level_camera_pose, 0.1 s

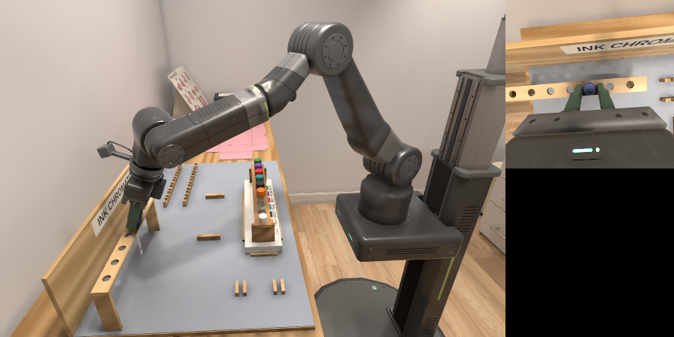R -279 407 562, -37 93 -1, -3 0 100, 29. Base. Camera 539, -1 46 89, 100 3 0
R430602391463593499497500600029 B500500500

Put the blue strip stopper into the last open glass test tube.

R430602390463593499497500600000
